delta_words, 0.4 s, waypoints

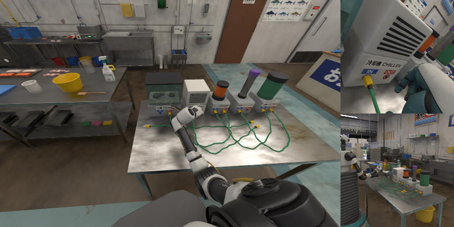R 173 563 563, 17 94 30, 61 -34 72, 22, tips 15 21 124, 15 73 125, 7 43 74, -10 40 66, -22 39 60. Base. Head -24 42. Camera 659, 1 69 72, 100 -1 0

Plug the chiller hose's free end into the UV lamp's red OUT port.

R right 1 down 3 near 24 tipnear 14 ccw 16 tipright 16 close 1t500500500i500500500m500500500l500500500 B500500500 E500500
